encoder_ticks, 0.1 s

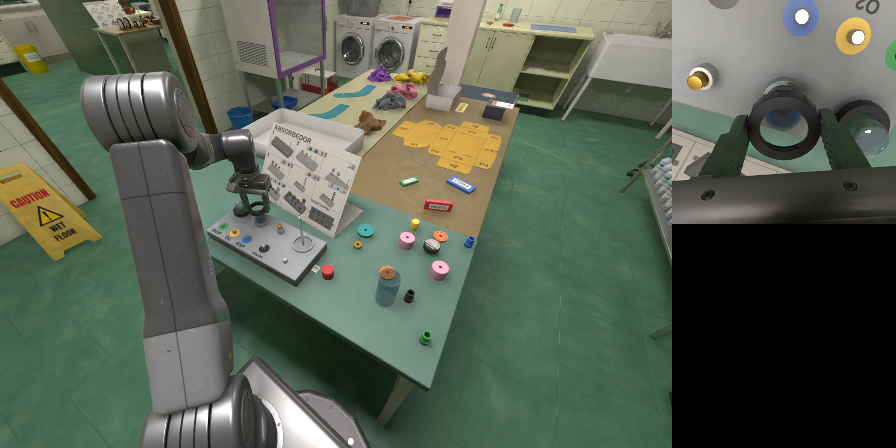R joints 39 50 66 0 63 -158, 488 -426 112, 0 0 -100, 87 49 0, 57. Torso joints 472. Base. Head -52 45. Camera -118 -67 696, 43 -56 -71, -79 -62 0
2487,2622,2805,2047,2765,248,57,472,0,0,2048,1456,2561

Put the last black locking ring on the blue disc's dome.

2488,2623,2805,2049,2762,242,47,472,0,0,2048,1456,2561
